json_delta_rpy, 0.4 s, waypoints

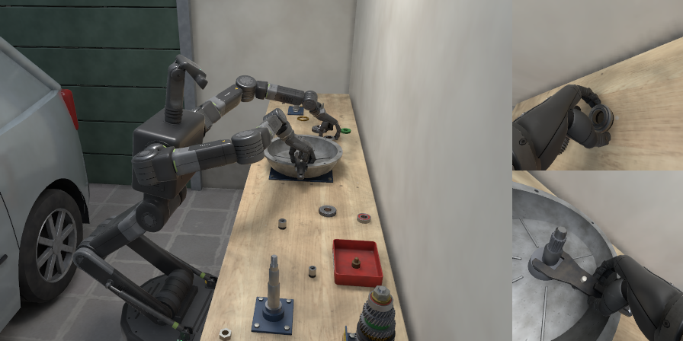R 497 206 67, 1 1 -100, 99 16 2, 35, tips 14 22 124, 23 73 126, 6 71 126, -10 43 56, -22 42 51. L 568 629 20, 0 0 -100, -85 -53 0, 60, tips 15 -10 124, 23 -84 125, 6 -85 125, -10 -40 66, -22 -39 59. Base. Camera 713 -1413 845, -22 87 -44, 97 24 -1

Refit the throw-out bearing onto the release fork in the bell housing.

{"right": {"position": {"x": -0.4, "y": 0.0, "z": -1.9}, "rotation": {"roll": 0.0, "pitch": 0.0, "yaw": 0.5}, "grip": 0.50, "thumb": {"thumb_x": 0.4, "thumb_y": -8.8, "thumb_z": 0.0}, "index": {"index_x": -0.7, "index_y": 8.6, "index_z": 0.0}, "middle": {"middle_x": 0.0, "middle_y": 8.6, "middle_z": 0.1}, "ring": {"ring_x": 0.0, "ring_y": -1.0, "ring_z": 1.5}, "little": {"little_x": 0.5, "little_y": -2.0, "little_z": 2.0}}, "left": {"position": {"x": 0.6, "y": 0.0, "z": 0.6}, "grip": 0.38, "thumb": {"thumb_x": 1.4, "thumb_y": -22.5, "thumb_z": -2.8}, "index": {"index_x": -0.3, "index_y": 11.9, "index_z": -0.4}, "middle": {"middle_x": 0.0, "middle_y": 11.3, "middle_z": -1.2}, "ring": {"ring_x": 0.0, "ring_y": 0.0, "ring_z": -2.0}, "little": {"little_x": 0.5, "little_y": 0.0, "little_z": -2.0}}, "base": {"forward": -0.1, "left": -0.1, "turn_left": 0.0}}
